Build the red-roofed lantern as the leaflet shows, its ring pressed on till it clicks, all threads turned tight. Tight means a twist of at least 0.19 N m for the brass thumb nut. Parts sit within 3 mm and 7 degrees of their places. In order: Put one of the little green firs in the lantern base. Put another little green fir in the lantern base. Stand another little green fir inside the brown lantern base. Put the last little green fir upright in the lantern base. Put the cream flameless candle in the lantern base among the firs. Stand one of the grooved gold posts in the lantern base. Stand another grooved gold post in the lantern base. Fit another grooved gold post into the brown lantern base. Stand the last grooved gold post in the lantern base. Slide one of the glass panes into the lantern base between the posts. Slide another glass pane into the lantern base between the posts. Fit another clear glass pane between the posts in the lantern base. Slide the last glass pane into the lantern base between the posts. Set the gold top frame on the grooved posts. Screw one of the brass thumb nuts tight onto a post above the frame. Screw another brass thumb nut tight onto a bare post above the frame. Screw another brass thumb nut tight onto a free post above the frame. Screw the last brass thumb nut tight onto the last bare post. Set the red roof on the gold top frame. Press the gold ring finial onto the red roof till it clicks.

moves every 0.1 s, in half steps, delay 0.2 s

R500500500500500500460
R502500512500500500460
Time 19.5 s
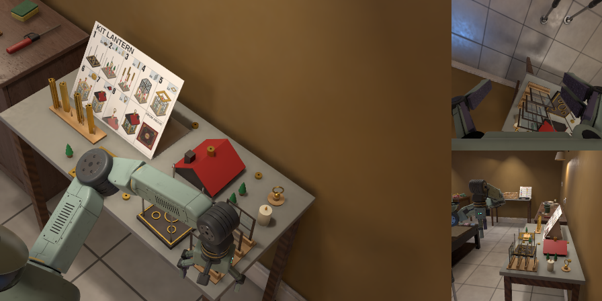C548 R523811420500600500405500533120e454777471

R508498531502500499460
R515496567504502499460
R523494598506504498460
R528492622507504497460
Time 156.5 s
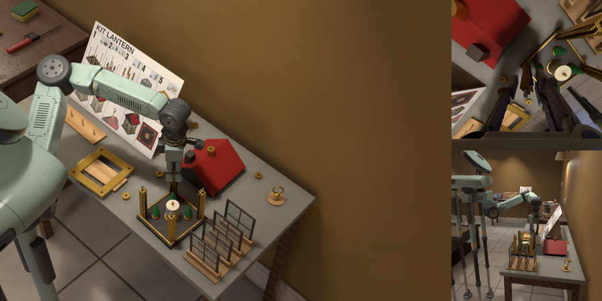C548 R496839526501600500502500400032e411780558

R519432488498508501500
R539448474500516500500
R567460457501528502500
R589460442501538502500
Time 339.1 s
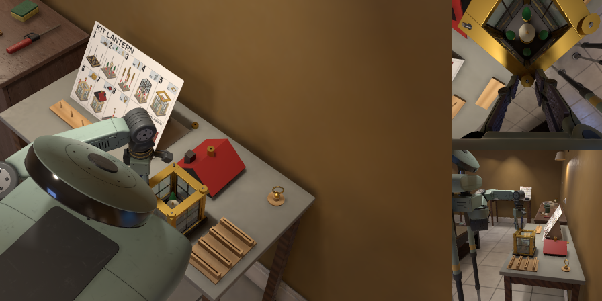C548 R474830504500600500512500401031e397776459

R500500500500382500500e499498498
R500500500500380500500e501496497
R499500498500380500500e500502500
R499500498500380500500e497510503
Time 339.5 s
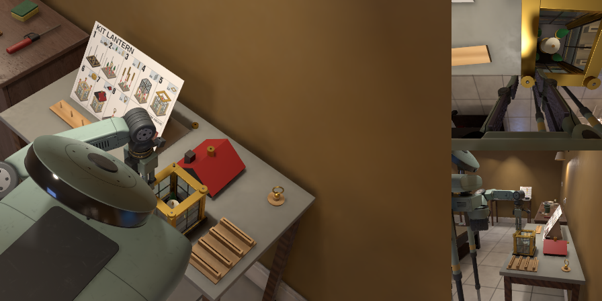C548 R474830504500600499581500441031e397776458

R500500500500384500500e501498497
R500500500500384500500e501498497
R500498500500384500500e500502500
R500500500500382500500e501496497
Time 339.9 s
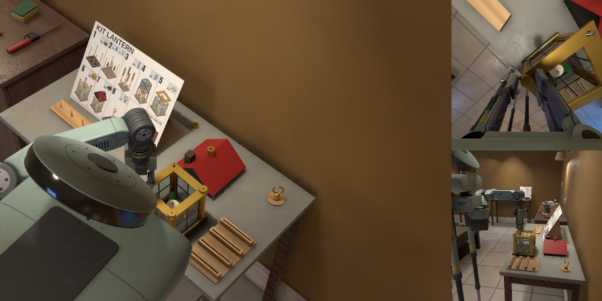C548 R474830504500600500598500521031e396776458

R500500500500382500500e502496499
R501500497500390500469e500500500
R502500499500424500500
R500500500500462500500
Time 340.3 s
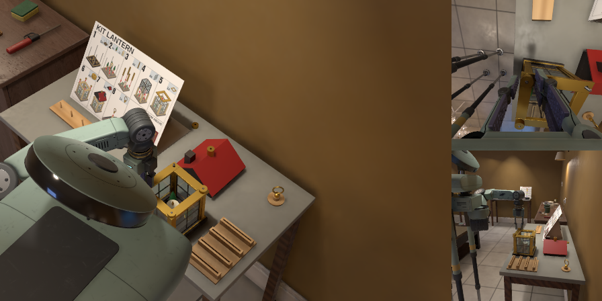C548 R474830504500600500550500587031e396775457

R500500500500486500500e502498499
hold
hold
hold
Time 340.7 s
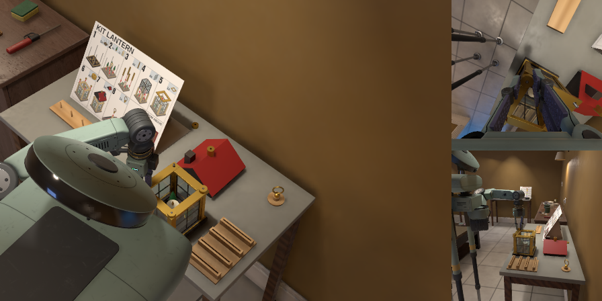C548 R474830504500600500525500597023e397774457

hold
hold
R501500502500546500500
R501500502500590500500
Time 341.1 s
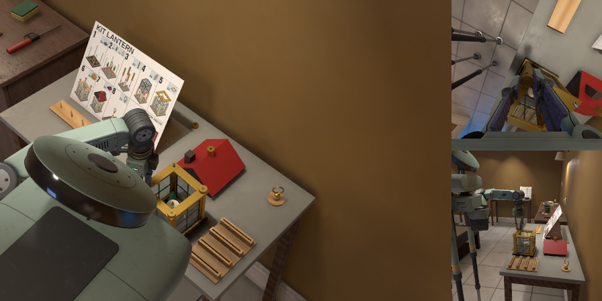C548 R474830504500600500525500597022e397775457

R501500502500612500500
R501500502500614500500e495544526
R500500500500614500500e498528516
R500500500500614500500e500506504
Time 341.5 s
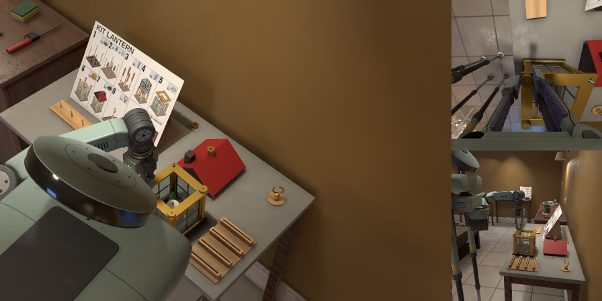C548 R474830504500600500575500566022e395782461

R500500500500616500500e501504504
R500500500500614500500e500500500
R500500500500614500500e503492497
R500500500500616500500e502496499
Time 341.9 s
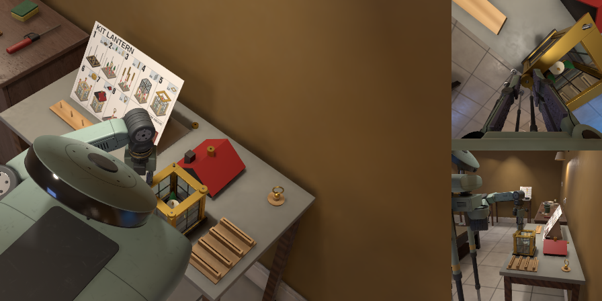C548 R474830504500600500600500492022e395785463

R500500500500614500500e500500500
R498500501500614500500e501502502
R498500501500612500500e499506503
R498500501500614500500e503500501
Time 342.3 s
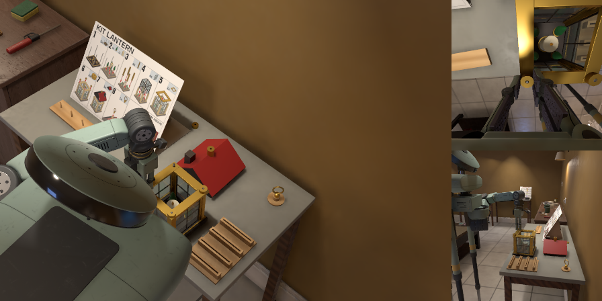C548 R474830504500600500562500422022e395785463

R498500501501614502500e501504504
R498500501501612502500e501502502
R498500501500614500500e500500500
R498500501500614500500e499496496
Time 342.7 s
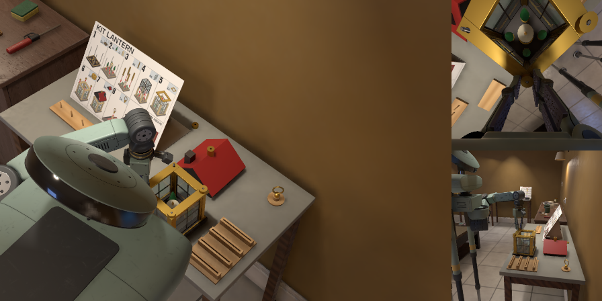C548 R474830504500600500488500401022e395786464

R498500501500614500500e500494496
R498500501501614502500e499496496
R498500501500614500500e499506503
R499500503500608500500e499498498
